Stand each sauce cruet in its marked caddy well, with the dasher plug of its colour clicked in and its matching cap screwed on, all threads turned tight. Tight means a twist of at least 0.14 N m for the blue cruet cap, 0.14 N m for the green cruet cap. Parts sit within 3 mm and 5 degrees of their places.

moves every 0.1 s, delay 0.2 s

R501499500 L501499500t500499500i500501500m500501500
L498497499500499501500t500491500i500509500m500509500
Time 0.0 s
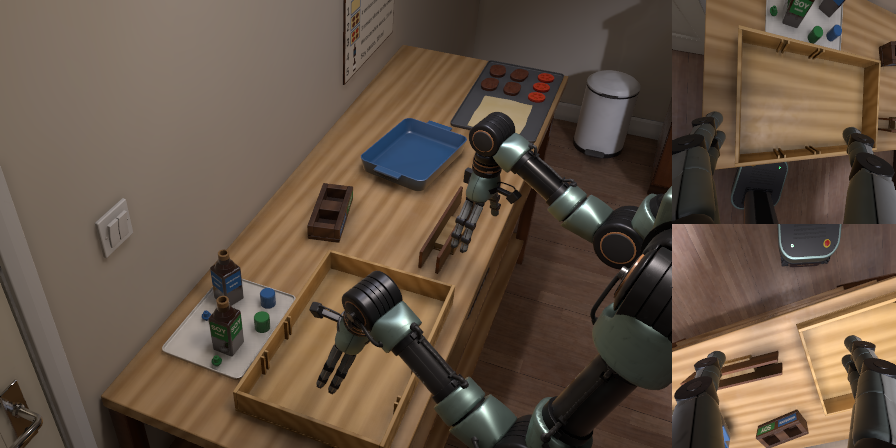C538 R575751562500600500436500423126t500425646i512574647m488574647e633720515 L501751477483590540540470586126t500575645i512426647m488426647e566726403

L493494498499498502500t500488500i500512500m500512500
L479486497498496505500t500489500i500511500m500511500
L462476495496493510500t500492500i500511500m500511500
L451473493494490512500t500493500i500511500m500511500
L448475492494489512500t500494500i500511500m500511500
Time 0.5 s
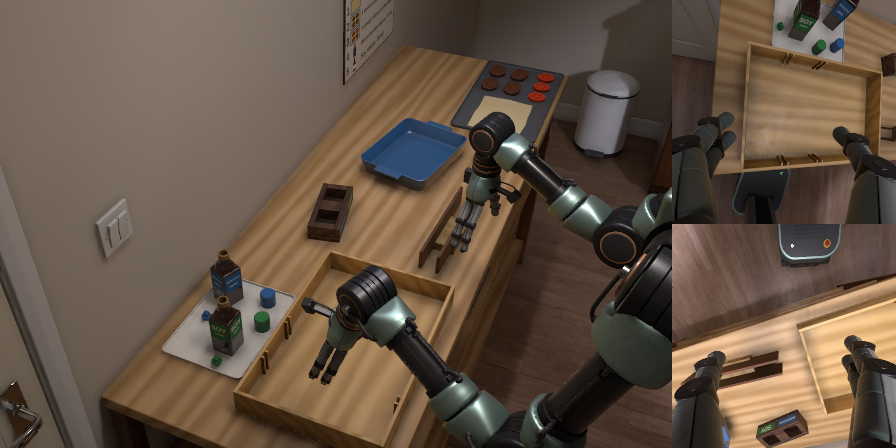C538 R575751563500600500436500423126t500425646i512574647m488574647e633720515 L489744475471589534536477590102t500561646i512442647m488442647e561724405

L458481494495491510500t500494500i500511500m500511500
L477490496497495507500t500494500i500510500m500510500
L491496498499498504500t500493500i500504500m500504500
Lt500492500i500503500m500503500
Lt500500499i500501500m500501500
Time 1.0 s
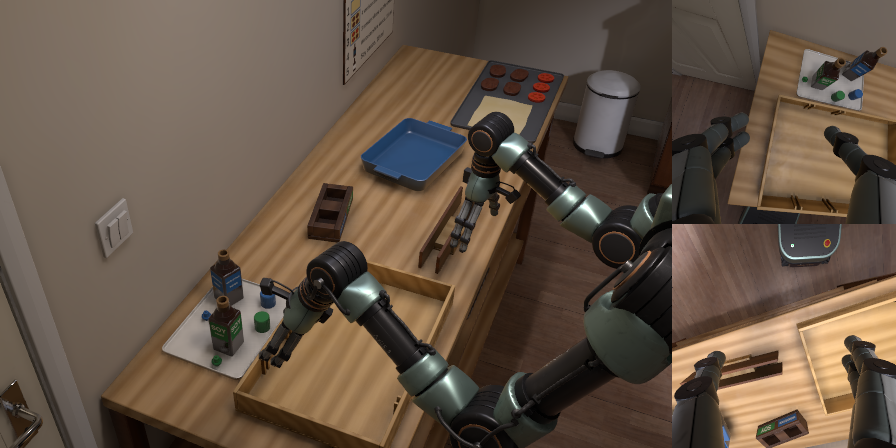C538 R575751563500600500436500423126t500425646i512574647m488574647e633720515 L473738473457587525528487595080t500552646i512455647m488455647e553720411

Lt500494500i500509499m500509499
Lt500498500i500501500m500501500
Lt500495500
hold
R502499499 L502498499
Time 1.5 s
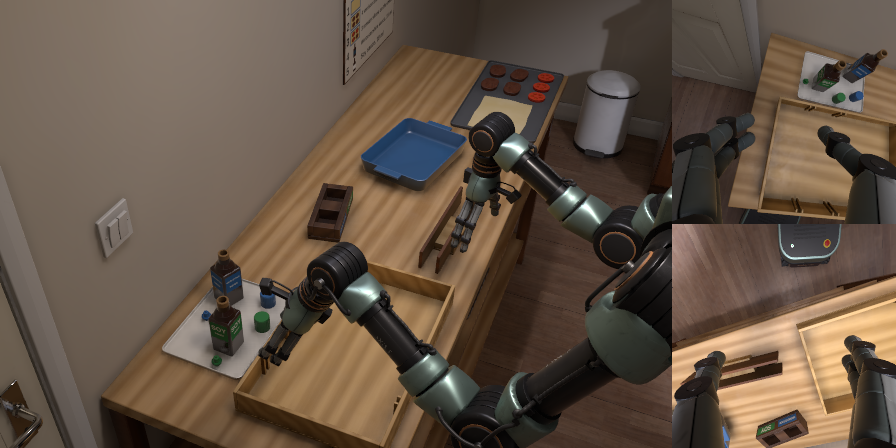C538 R575751563500600500436500423126t500425646i512574647m488574647e633720515 L473738473456587525528487595071t500546646i512458647m488458647e553720411

hold
hold
hold
hold
B505499494
B516498479
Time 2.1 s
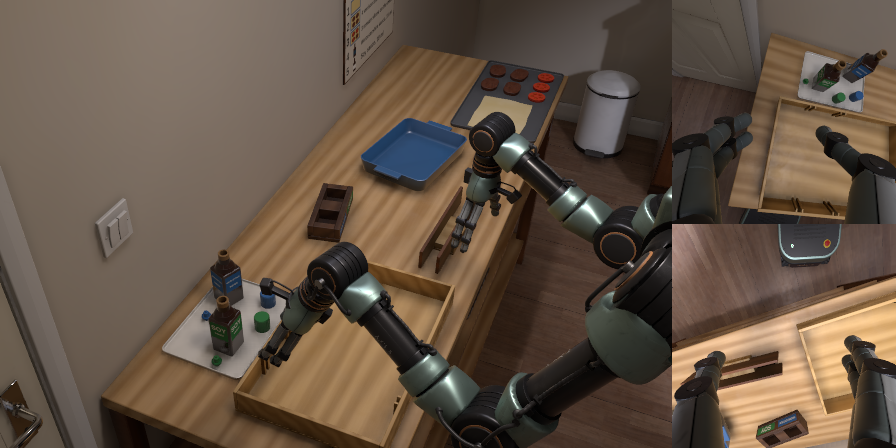C538 R575751562500600500436500423126t500425646i512574647m488574647e633720515 L473738473456587525528487595070t500544646i512457647m488457647e553720411

L501499502 B530496461
L499501506499500500500 B538495450
B541494447
L499501505 B534495456
B521497473
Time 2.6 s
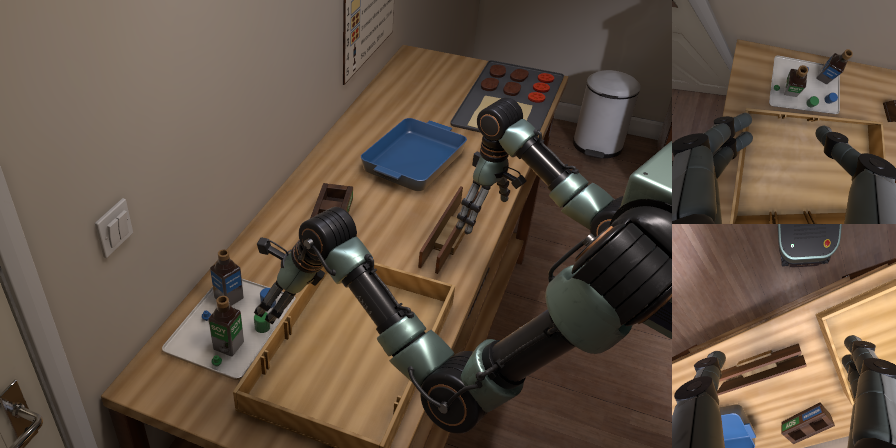C538 R583752583500600500426500433126t500425646i512574647m488574647e634720528 L469738509460587531541487590070t500544646i512457647m488457647e540720436

hold
hold
hold
hold
hold
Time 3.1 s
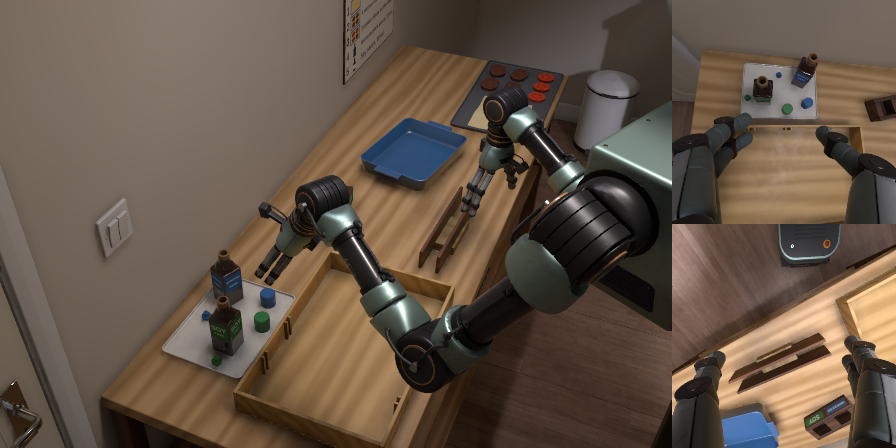C538 R588750588500600500423500437126t500425646i512574647m488574647e635720531 L470737519461586533545487588070t500544646i512457647m488457647e537720444

hold
hold
hold
hold
hold
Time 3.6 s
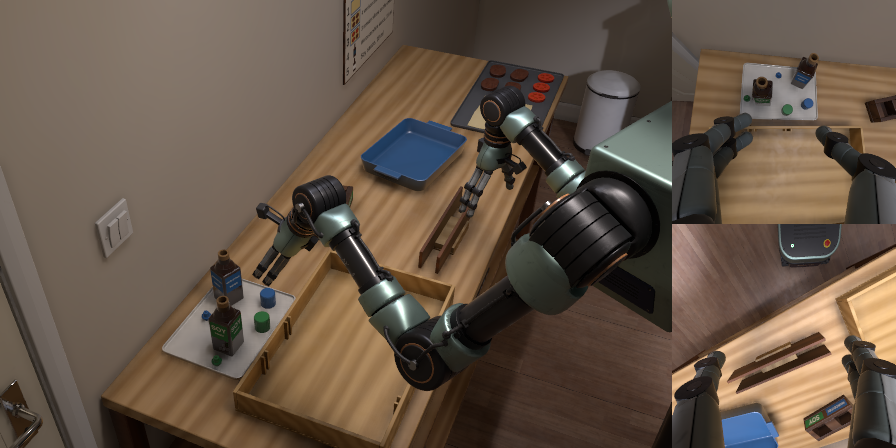C538 R586752591500600500423500437126t500425646i512574647m488574647e635720532 L469738522462587532545487588070t500544646i512457647m488457647e537720445

R501501499 L501500500
R500507502e499505503 L500507502e499506503
R500515502e499514503 L500515502e499515502
R501521501e499521501 L501521500e500521501
R501525499e500522500 L501524499e501522501
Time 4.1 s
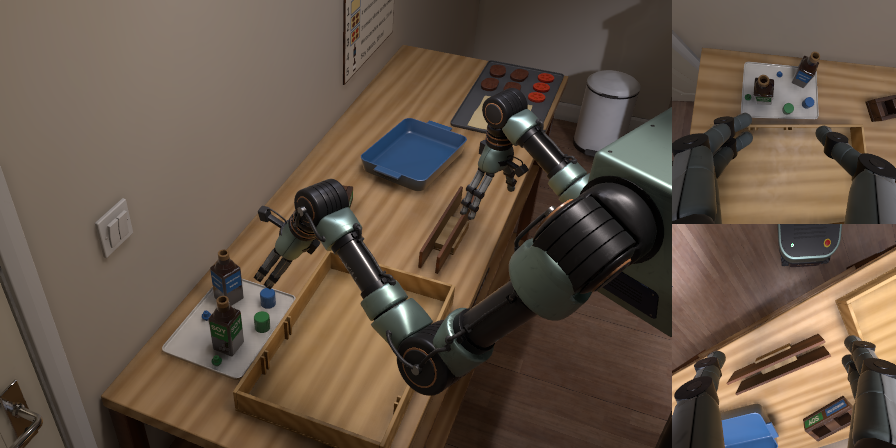C538 R586755590500600500423500437126t500425646i512574647m488574647e635723532 L469741521462587532545487588070t500544646i512457647m488457647e537723445

R502524498e501521500 L501524498e501522500
R502520498e500520501 L502520499e500520501
R501520499e499520502 L502519499e500520502
R501520500e499520502 L501519500e499520502
R501520500e499520502 L500519500e499520502
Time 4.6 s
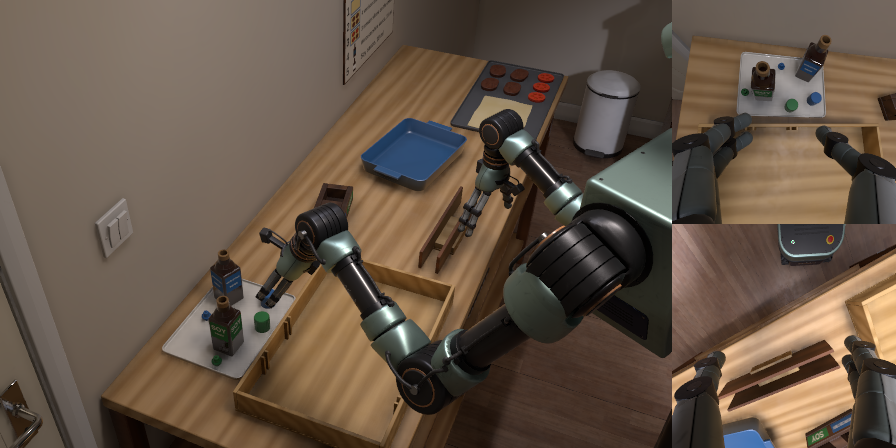C538 R586769589500600500423500437126t500425646i512574647m488574647e635734532 L469755521462587532545487588070t500544646i512457647m488457647e538735445

R501518500e499520502 L501518500e499520502
R501514499e498519503 L501514499e498519503
R501506499e498511503 L501506499e498512503
hold
hold
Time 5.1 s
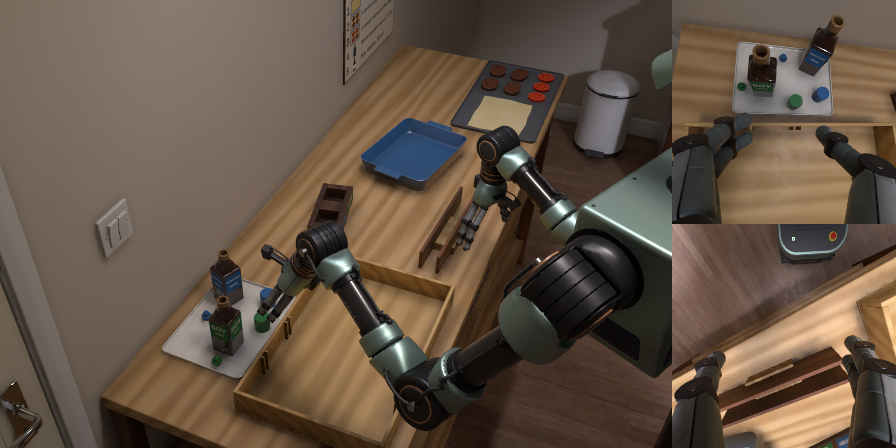C538 R586776590500600500423500437126t500425646i512574647m488574647e635745532 L469763521462587532545487588070t500544646i512457647m488457647e537745445

hold
hold
L498500500
L493499500499499501500
L481499501497498503500
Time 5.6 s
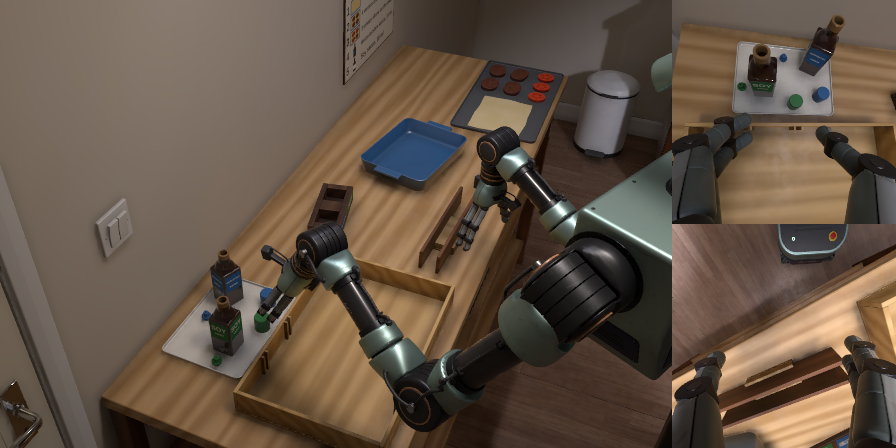C538 R586776590500600500423500437126t500425646i512574647m488574647e635744532 L469763521462587532545487588070t500544646i512457647m488457647e537745445

L471499502495497505500
L465500503495497506500
L466500503495497505500
L476499501496498504500
L489498500
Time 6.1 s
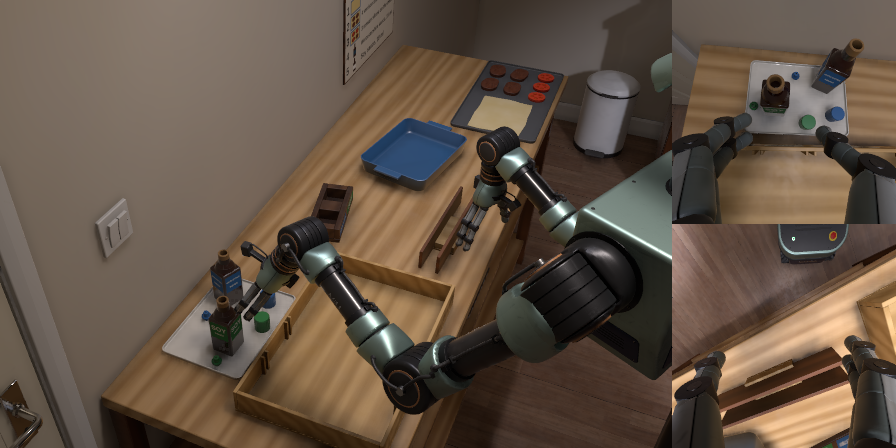C538 R586776590500600500423500437126t500425646i512574647m488574647e635744532 L453763522454586524542497591070t500544646i512457647m488457647e531739453

R502499499 L497499499
hold
L501498499500500501500
hold
hold
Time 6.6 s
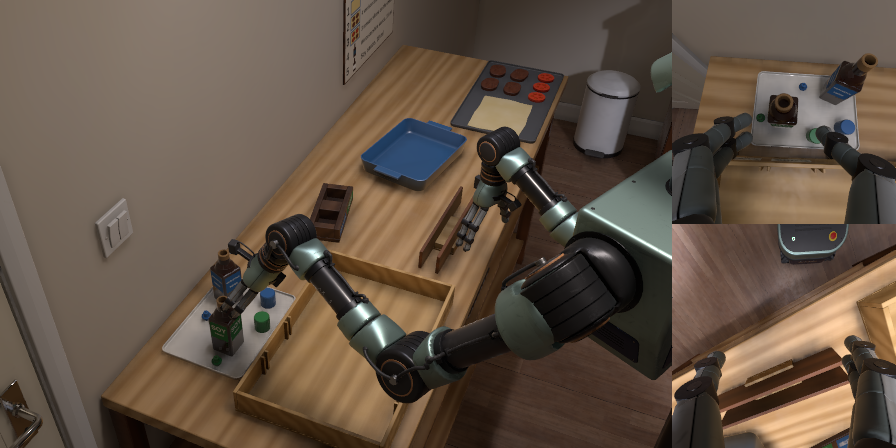C538 R586776589500600500423500437126t500425646i512574647m488574647e635744532 L450763522452585522541500591070t500544646i512457647m488457647e530738454

L500502500
L499507500
L495517501500501500500
L491526502500502500500
L487532504500502500500
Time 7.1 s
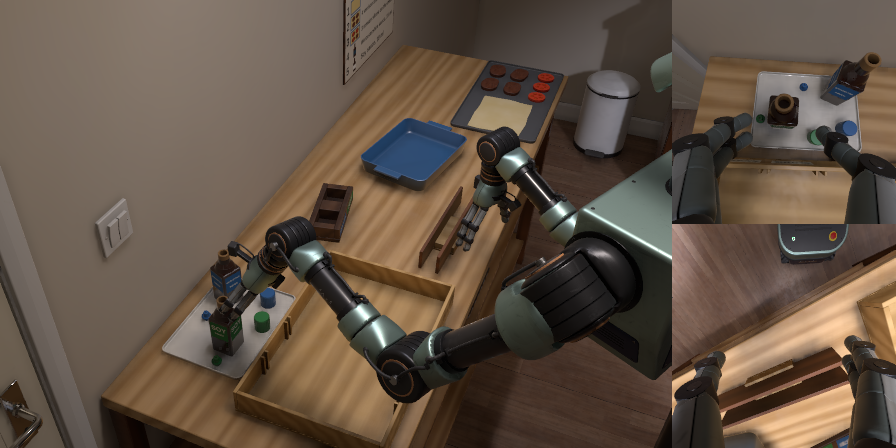C538 R586776590500600500423500437126t500425646i512574647m488574647e635744532 L449767523452585522542500591070t500544646i512457647m488457647e530738454

L485532506
L486529507500501501500
L489522506
L493514503
L497505501
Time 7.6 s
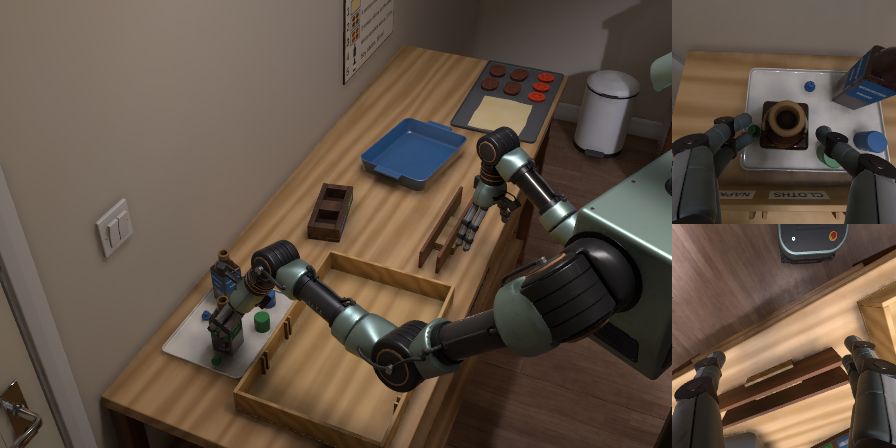C538 R586776590500600500423500437126t500425646i512574647m488574647e635744532 L441783526452585523544500590070t500544646i512457647m488457647e528734459

L500501500
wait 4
L501498500
hold
hold
hold
L501498499t500492500i500508500m500508500
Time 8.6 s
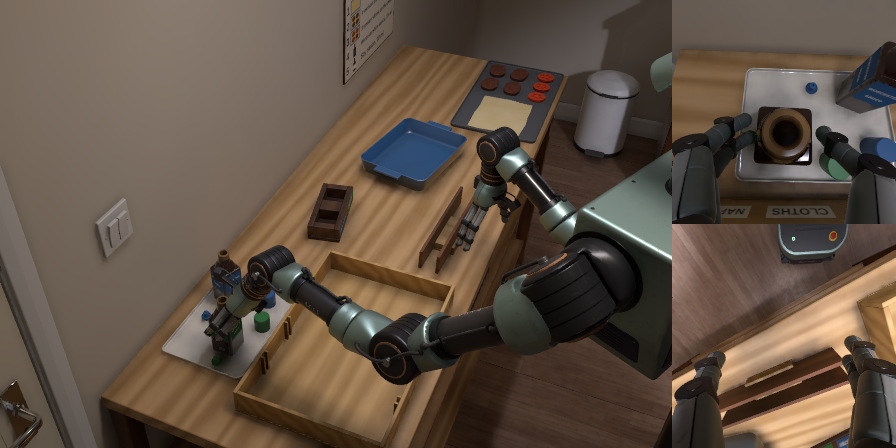C538 R586776590500600500423500437126t500425646i512574647m488574647e635744532 L440785527452585523544500590070t500544646i512457647m488457647e527733460

Lt500488500i500512500m500512500
Lt500488500i500512500m500512500
Lt500497499i500503499m500503499
Lt500487497i500510498m500510498
Lt500475492i500519495m500519495
Lt500468488i500525493m500525493
hold
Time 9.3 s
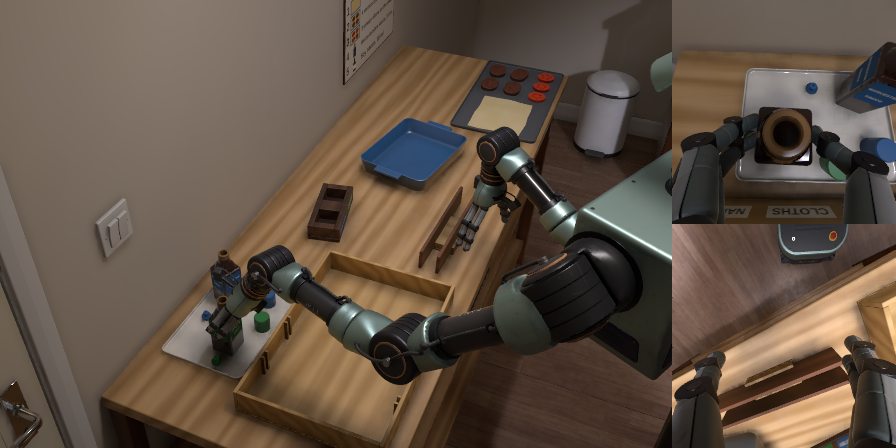C538 R586776590500600500423500437126t500425646i512574647m488574647e635744532 L440785527452585523544500590046t500532645i512469646m488469646e527733460

Lt500468488i500525493m500525493
Lt500469489
Lt500470489
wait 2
L502494499
L503488500
L505473503500498500500
L511459507500496500500
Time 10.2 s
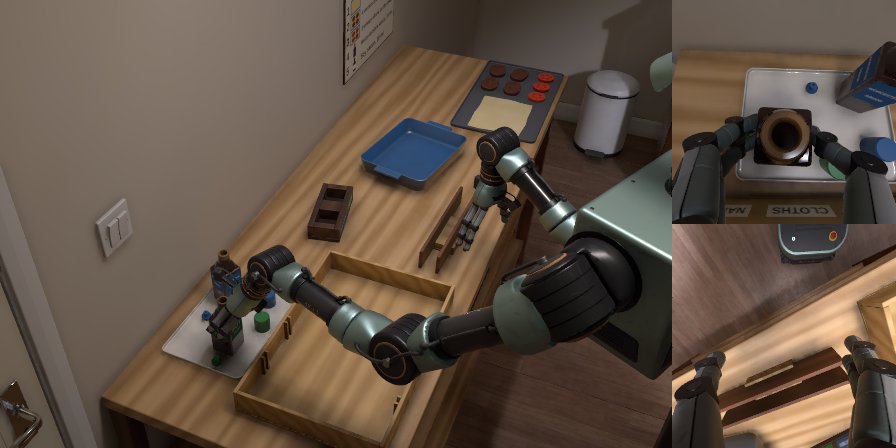C538 R586776590500600500423500437126t500425646i512574647m488574647e635744532 L440784527452585523544500590046t500531645i512469646m488469646e527733460

L523451515501493500500t500471490i500524494m500524494
L533450522500489501500
L537463524500487501500
L535477523500488500500
L526488517500491500500t500472490i500523493m500523493
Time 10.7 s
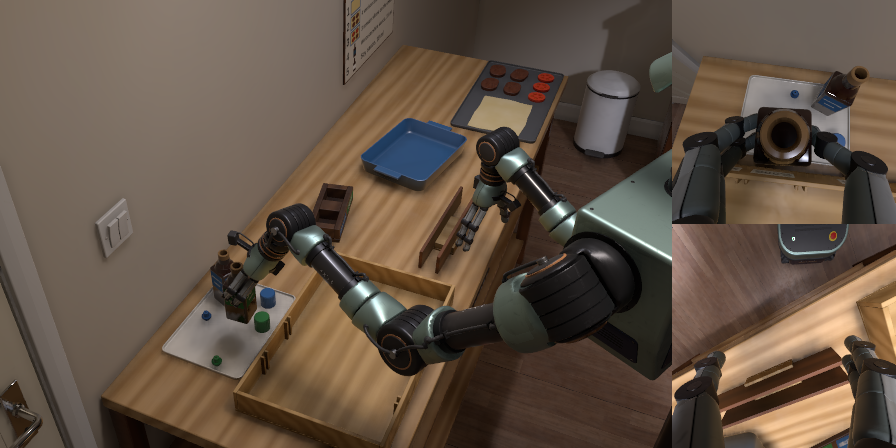C538 R586776590500600500423500437126t500425646i512574647m488574647e635744532 L452763534449584516530500595046t500531645i512469647m488469647e534733468

L514494509500495500500t500472491
L505498502t500473491i500522494
Lm500522494
hold
L502497499
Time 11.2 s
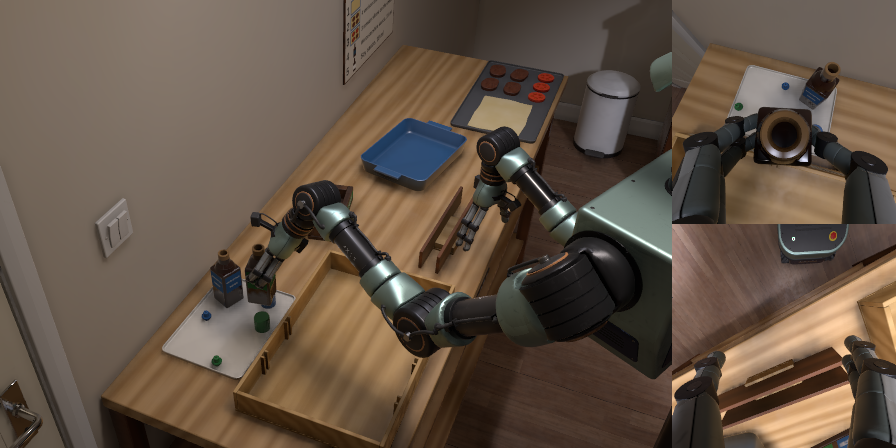C538 R586776590500600500423500437126t500425646i512574647m488574647e635744532 L458760539448585511521500598046t500531645i512469647m488469647e538733474

B501499500
B504495498
B509487495
B516478493
B523469490
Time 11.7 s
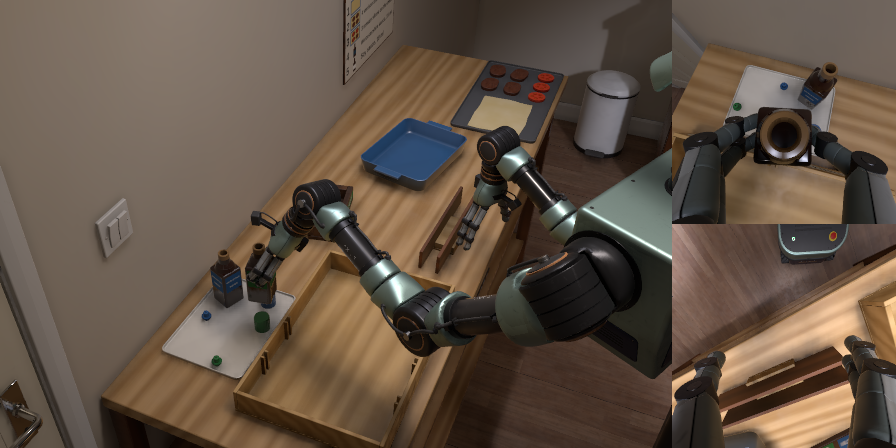C538 R588776592500600500422501437126t500425646i512574647m488574647e636744535 L459760542448585512522500598046t500531645i512469647m488469647e539733477

B529461487
B533454484
B536449483
B537447482
B539445482
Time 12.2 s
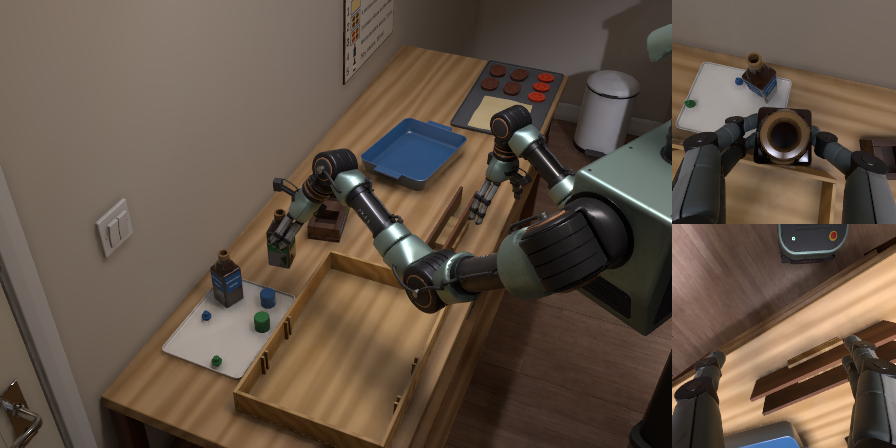C538 R602776621500600500419500441126t500425646i512574647m488574647e647744560 L471760578449585514527500596046t500531645i512469647m488469647e547732507

B539446482
B537448482
B534452483
B530458486
B526464488
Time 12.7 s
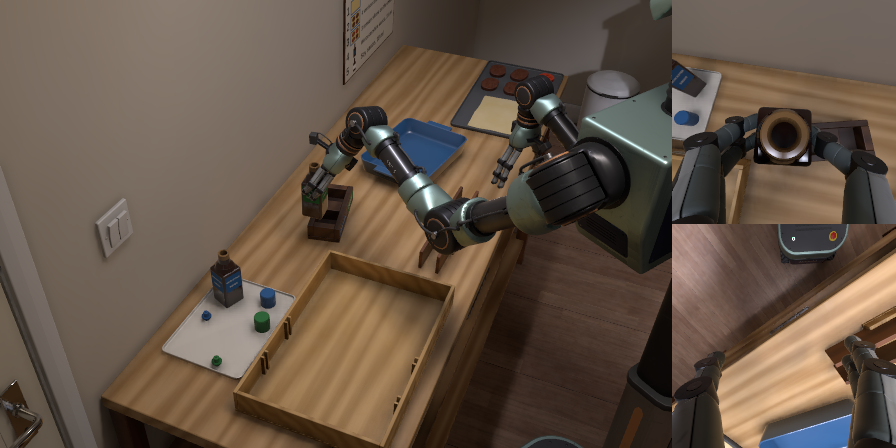C538 R625777659500600500415500447126t500425646i512574647m488574647e664745592 L492760625450585517534501594046t500532645i512469647m488469647e561733546

B521471490
B514481493
B507491497
hold
hold
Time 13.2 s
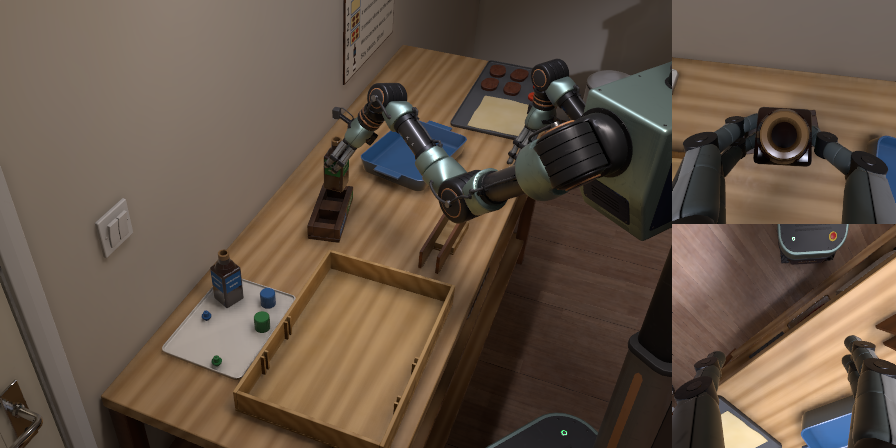C538 R634777672500600500414500449126t500425646i512574647m488574647e672745607 L500760642450585518536501593046t500532645i512469647m488469647e568733564

hold
hold
hold
hold
hold
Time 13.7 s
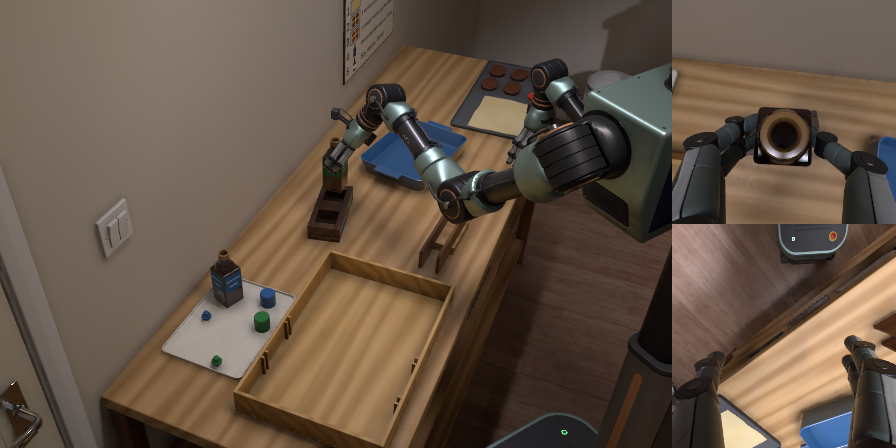C538 R633776671500600500414500449126t500425646i512574647m488574647e672744607 L499760641450585519536500593046t500531645i512469647m488469647e568733564

hold
hold
L502498499
L506499502500498500500
L512500505500496500500
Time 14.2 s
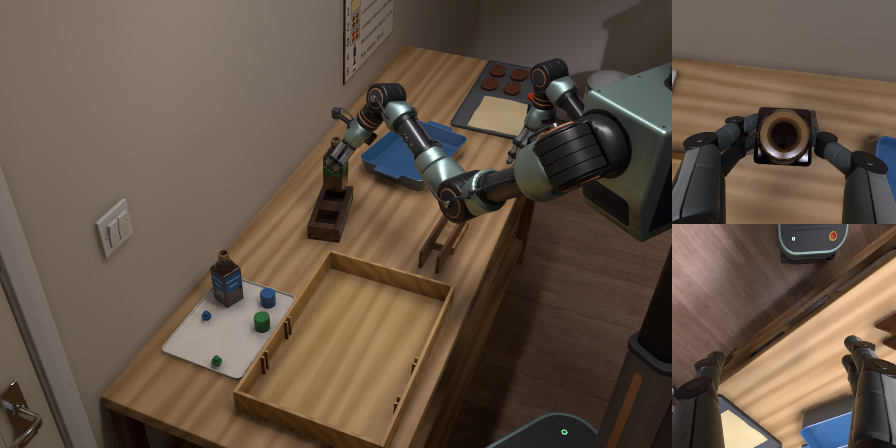C538 R633776671500600500414500449126t500425646i512574647m488574647e672744607 L499760641450585519536500593046t500531645i512469647m488469647e568733564

L523506510500492500500
L531512514500489500500
L527512513500491500500
L517506508500494501500
L508502502
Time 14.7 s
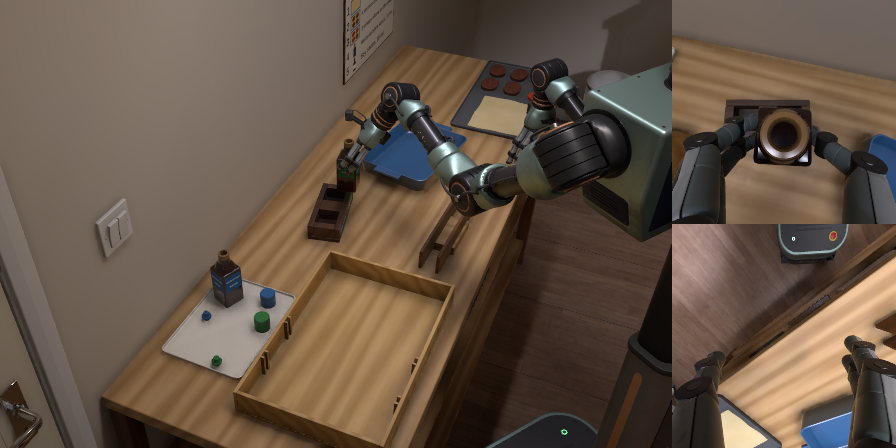C538 R633776671500600500414500449126t500425646i512574647m488574647e672744607 L510765647449585512523500597046t500531645i512469647m488469647e576731570

hold
hold
L501497499
hold
L499498500
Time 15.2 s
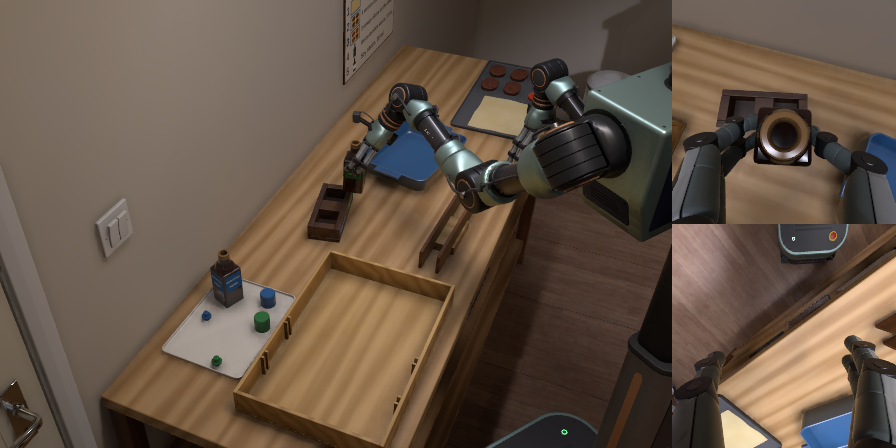C538 R633776671500600500414500449126t500425646i512574647m488574647e672744607 L511767647448585510520501598046t500531645i512469647m488469647e578731571

L494500501
L485502503
L477505505
L475508506
L479511505501499499500
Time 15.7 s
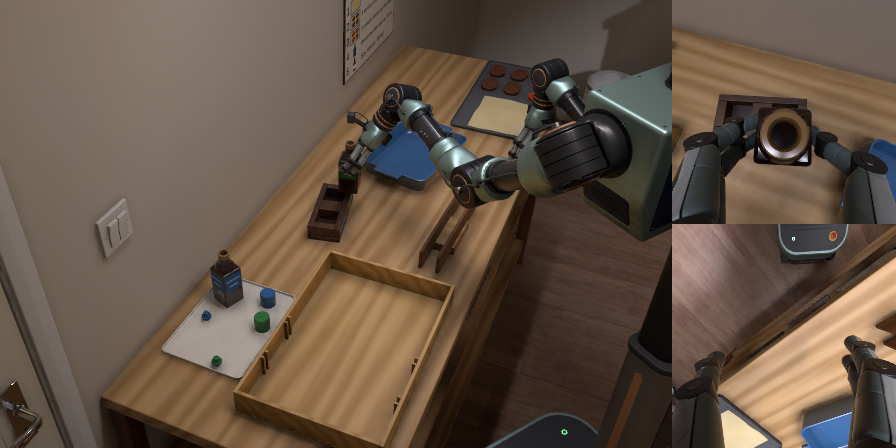C538 R633776671500600500414500449126t500425646i512574647m488574647e672744607 L505768649448585510520501598046t500531645i512469647m488469647e573727573

L488510502
L496509500
L500507498
L501504498
L502502498
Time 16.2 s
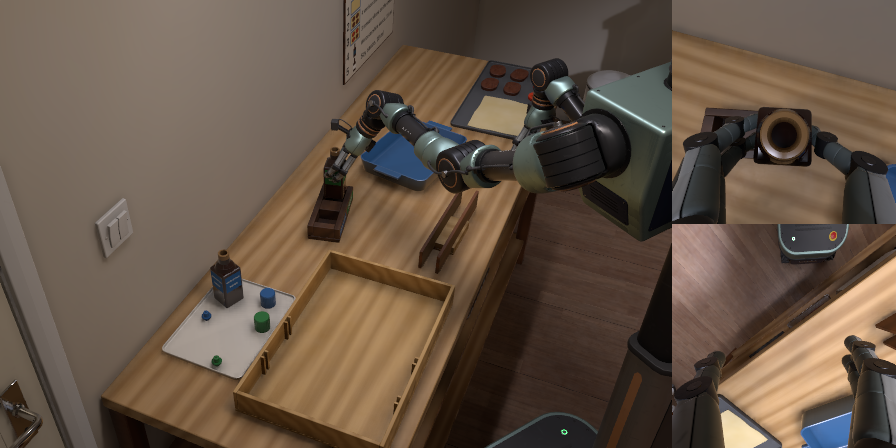C538 R633776671500600500414500449126t500425646i512574647m488574647e672745607 L498775651448585510519500598046t500531645i512469647m488469647e567721575

L502500499t500474492m500523493
hold
hold
hold
hold
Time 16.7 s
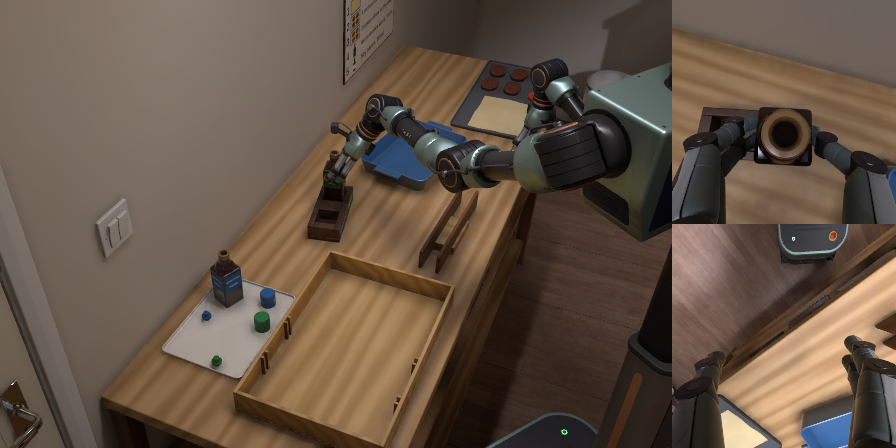C538 R633776671500600500414500449126t500425646i512574647m488574647e672744607 L498777651448585510520500598046t500532645i512469647m488469647e567721575

hold
L502497498
hold
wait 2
L502500499
L502504499
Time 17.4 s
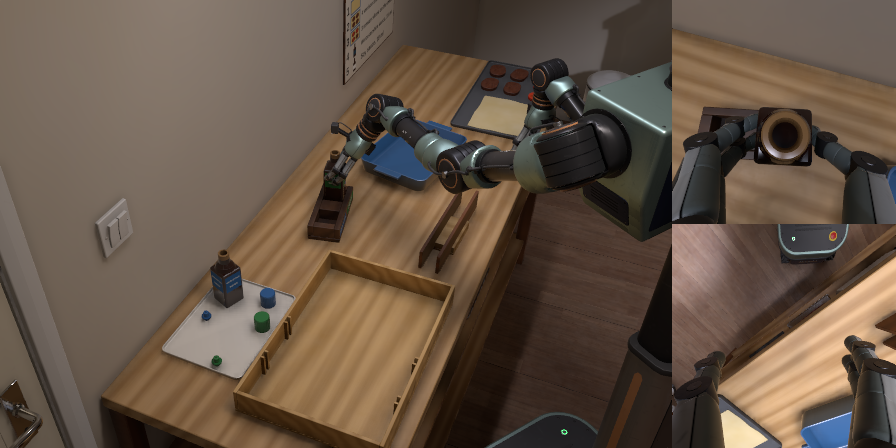C538 R633776671500600500414500449126t500425646i512574647m488574647e672744607 L499776651448585510520500598046t500532645i512469647m488469647e568721575

L502509499
L502512499
L502510498
L502505498
hold
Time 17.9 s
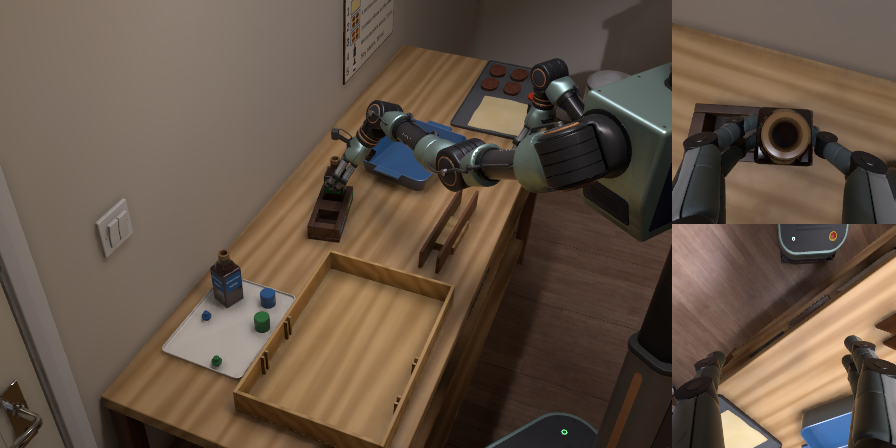C538 R633776671500600500414500449126t500425646i512574647m488574647e672744607 L499782651448585510520500598046t500532645i512469647m488469647e567720576

hold
L501499499t500480495i500516496m500516496
L501498499t500493499i500506499m500506499
L502498498500500500500t500501500i500499500m500499500
Lt500502500i500498500m500498500
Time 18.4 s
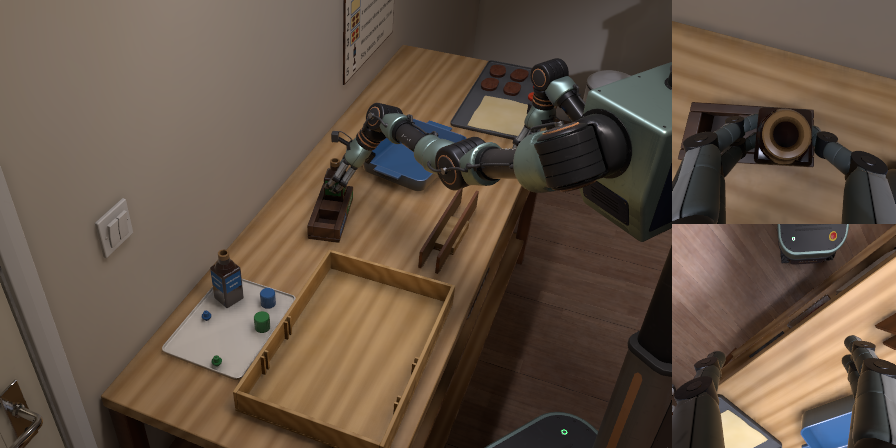C538 R633776671500600500414500449126t500425646i512574647m488574647e672744607 L499783651448585510520500598047t500532645i512469647m488469647e567719576

L501494498t500503500i500497500m500497500
L501485498t500503500i500496500m500496500
L501467498t500510500i500490500m500490500
L500453495500501500500t500508500m500492500
L494451485500503500500i500494500m500494500
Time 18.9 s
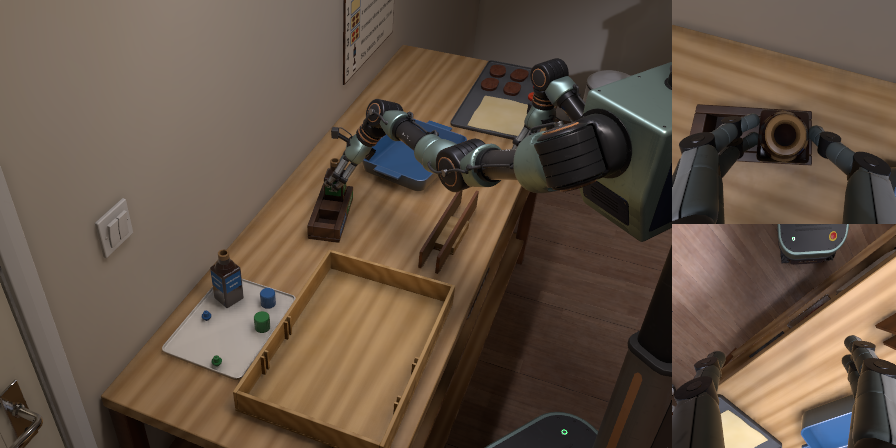C538 R633776671500600500414500449126t500425646i512574647m488574647e672744607 L499773651448585511520500598062t500540645i512461647m488461647e568721575

L486459472500504500500t500502500
L477476457500507500500
L470490446500509500500
L466498439499511500500
L466499437499511500500
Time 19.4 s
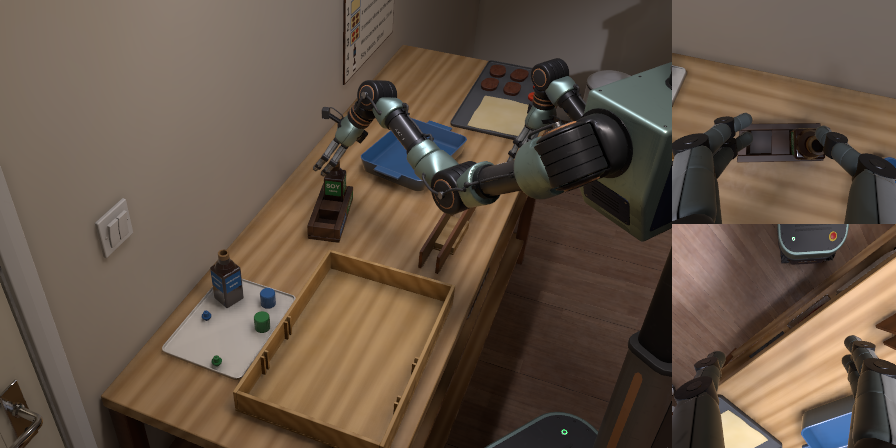C538 R633776671500600500414500449126t500425646i512574647m488574647e672744607 L490759635450585516530500595069t500544645i512457647m488457647e561731561

L467500438500511500500
L467500438500511500500
L467501440500511500500
L467502439500511499500
L467502439501511499500
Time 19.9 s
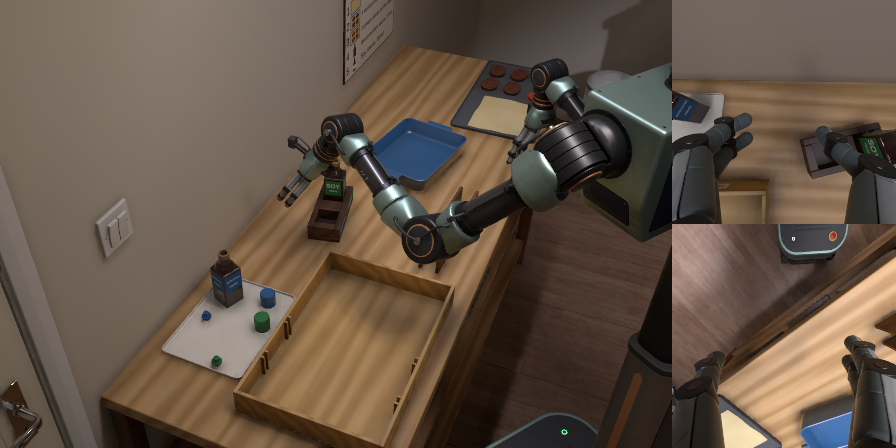C538 R633776671500600500414500449126t500425646i512574647m488574647e672744607 L471760603453585526549501587070t500544645i512457647m488457647e543733526

L467503439501511500500
L468503439500512500500
L469502441500511500500
L471501445500510500500
L474502450500509500500
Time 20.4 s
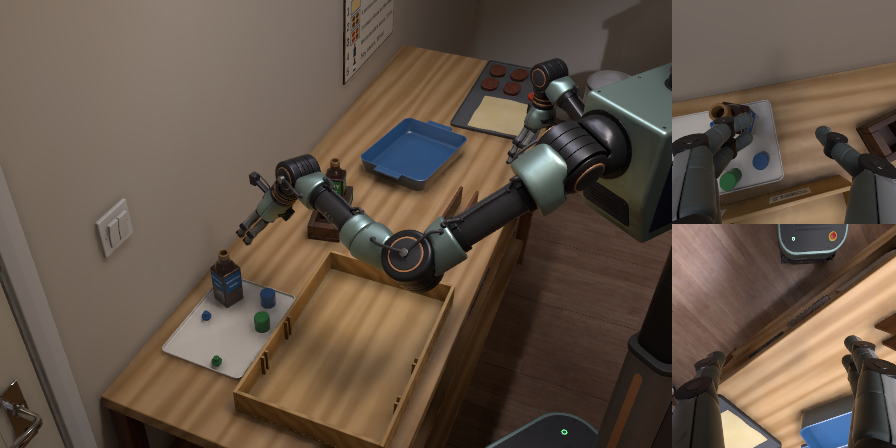C538 R633776671500600500414500449126t500425646i512574647m488574647e672744607 L450763568461585536567500574070t500544645i512457647m488457647e532715494

L483501467501506500500
L492499483501503500500
L499499493
hold
L502498499
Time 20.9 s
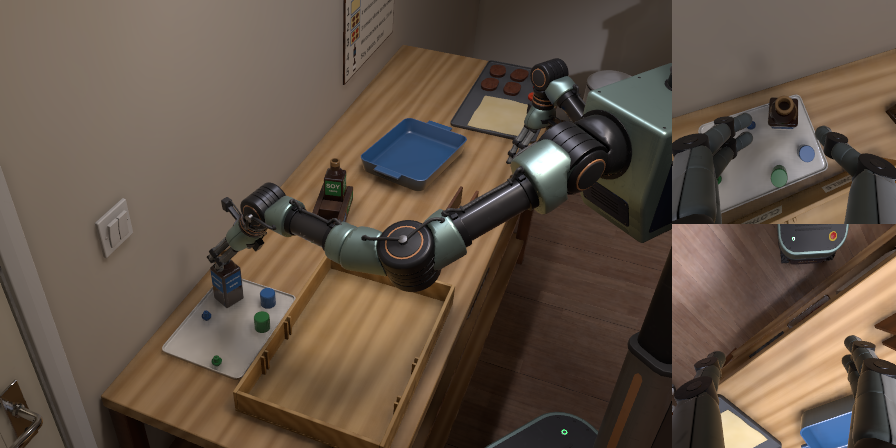C538 R633776671500600500414500449126t500425646i512574647m488574647e672744607 L443763555464585539573499568070t500544645i512457647m488457647e530706487

hold
hold
L502502501
L501507502
L498516504499499500500
L495524507
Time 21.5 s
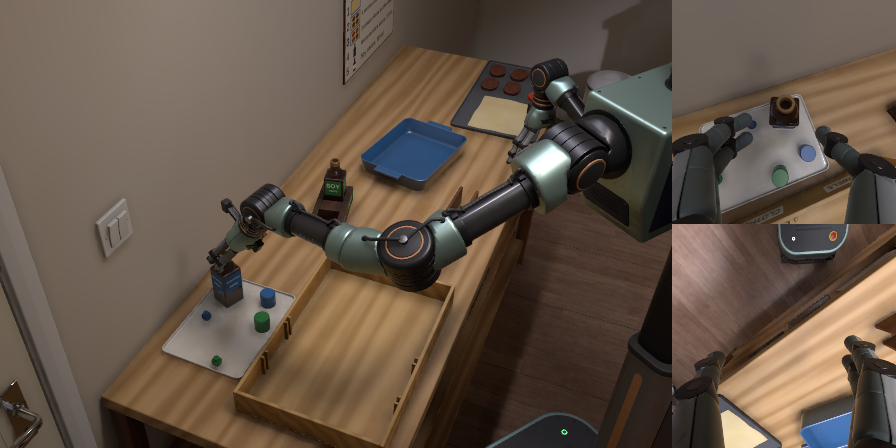C538 R633776671500600500414500449126t500425646i512574647m488574647e672744607 L443765556464585539573499568070t500544645i512457647m488457647e530707488

L492530511
L490532512
L490527511
L492521510
L496512506
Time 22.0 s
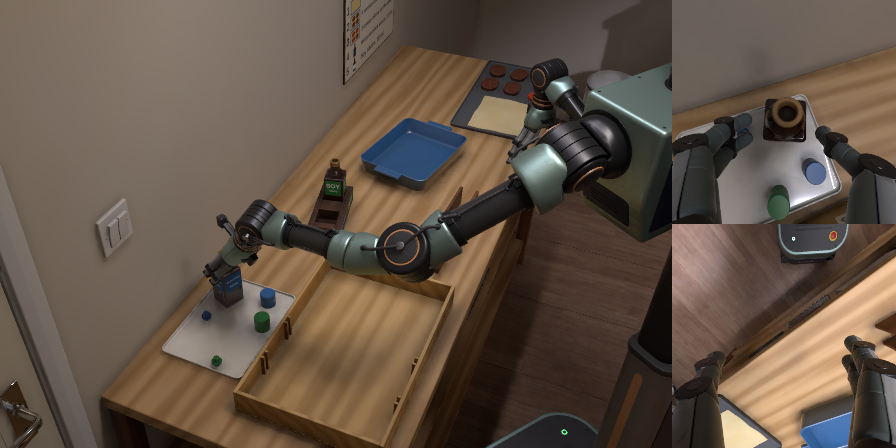C538 R633776671500600500414500449126t500425646i512574647m488574647e672744607 L438780561464585538573499569070t500544645i512457647m488457647e531718506

L500506503
hold
hold
hold
hold
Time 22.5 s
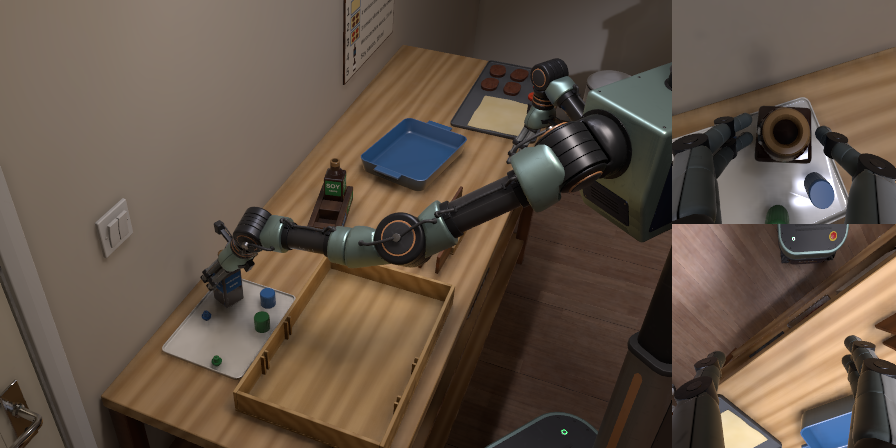C538 R633776671500600500414500449126t500425646i512574647m488574647e672744607 L436785563464585538573500569070t500544645i512457647m488457647e531719513

Lt500496500i500504500m500504500
Lt500488500i500512500m500512500
Lt500488500i500512500m500512500
Lt500493500i500507500m500507500
Lt500492499i500507499m500507499
Lt500480495i500515497m500515497
Lt500469489i500524493m500523493
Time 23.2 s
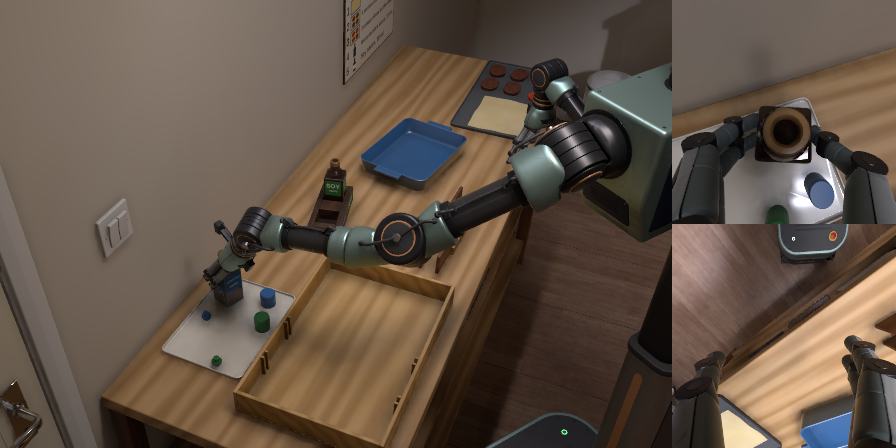C538 R633776671500600500414500449126t500425646i512574647m488574647e672744607 L436785563464585538573500569047t500532646i512468647m488468647e531719513

Lt500469488i500524493m500524493
Lt500469488i500525493m500525493
Lt500471489i500524493m500524493
Lt500472490i500523494m500523494
Lm500522494
Lt500473491i500522494
L502497499
L501492499
L502484500t500474491m500521494
L507466505500503501500
L516449511500507500500i500521494
L529439524500513500500
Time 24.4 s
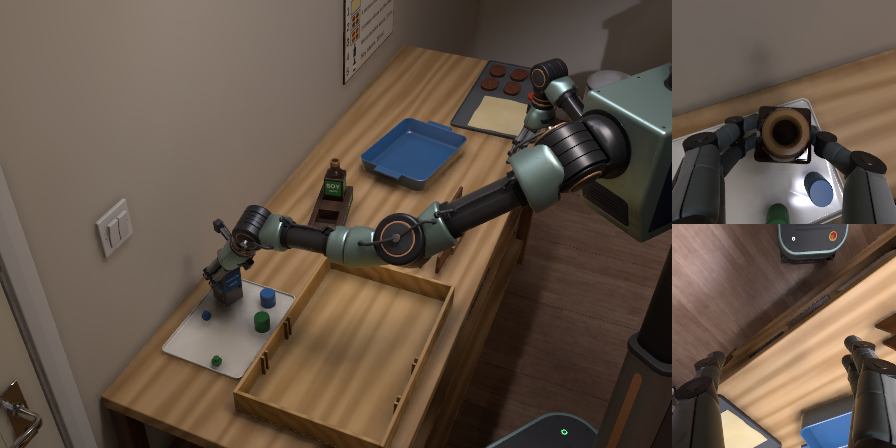C538 R633776671500600500414500449126t500425646i512574647m488574647e672744607 L436781564464585538573500569046t500531645i512469646m488468646e531718509

L540439535500520500500
L546452542500524500500
L549465546500526500500
L550486547501526499500
L550502546501526499500
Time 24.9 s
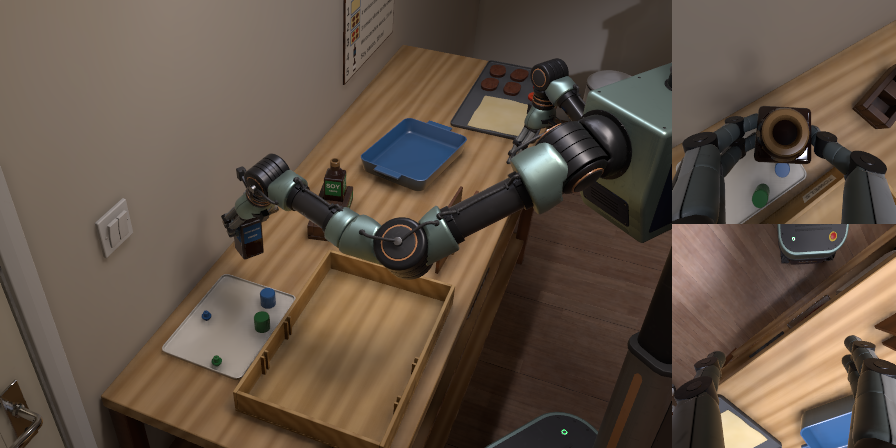C538 R633776671500600500414500449126t500425646i512574647m488574647e672744607 L454755580477585547590501543046t500531645i512469646m488469646e529715503

L551515547501526499500
L550520545500525500500
L546522541500523500500
L541521536500520500500
L527513524500514500500
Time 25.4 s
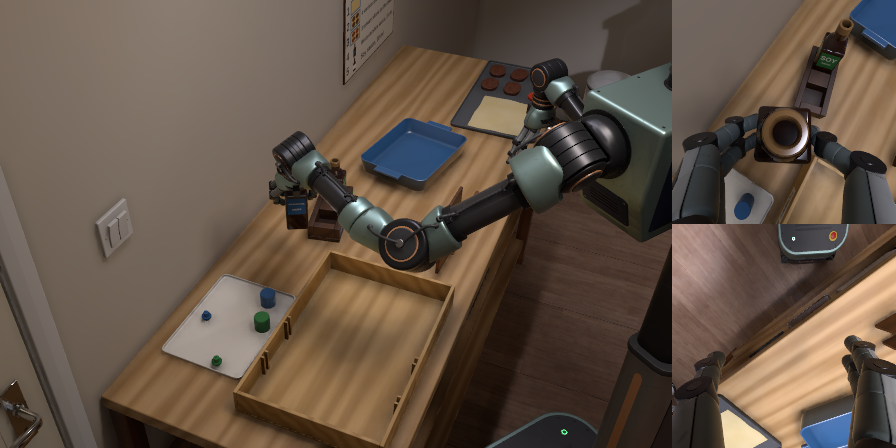C538 R633776671500600500414500449126t500425646i512574647m488574647e672744607 L481760604501585552600500497046t500531645i512469646m488469646e536726519

L515505512500508500500
L507501503
hold
hold
hold
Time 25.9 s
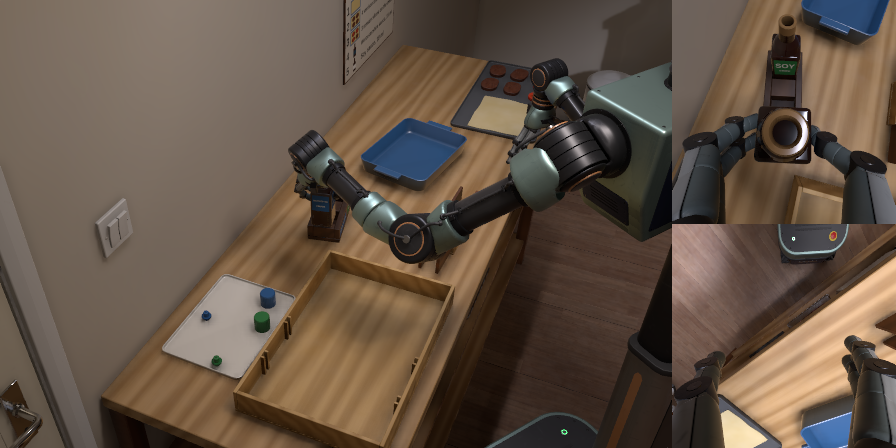C538 R633776671500600500414500449126t500425646i512574647m488574647e672744607 L491767613511585551598500479046t500531645i512469646m488469646e540729527

hold
hold
L501497500
hold
hold
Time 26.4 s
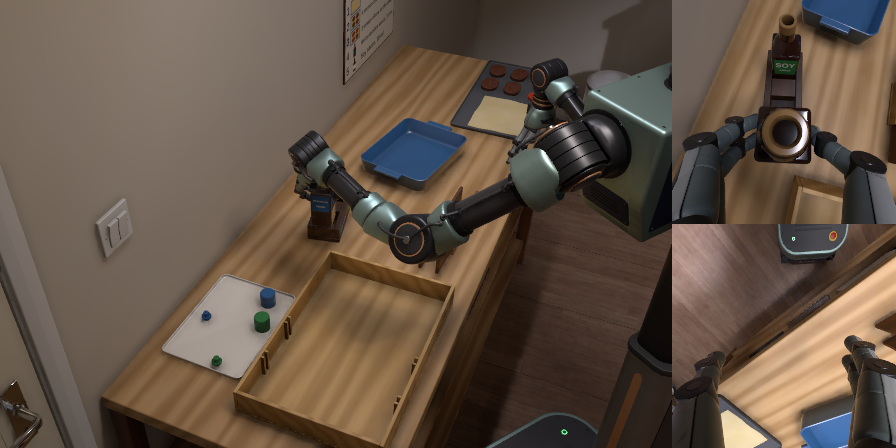C538 R633776671500600500414500449126t500425646i512574647m488574647e672744607 L491767613511585551598500479046t500531645i512469646m488469646e540729527

hold
L503498503
L503499507
L505502516501500500500
L506505524
L506508526
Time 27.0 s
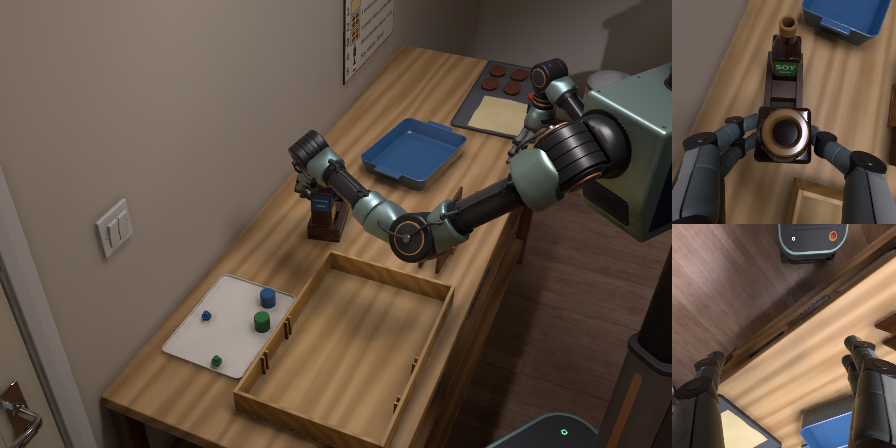C538 R633776671500600500414500449126t500425646i512574647m488574647e672744607 L491767616511585551598500479046t500531645i512468646m488468646e541730531

L506509524500500501500
L505510514
L503509505501500501500
L501507500
L501505499
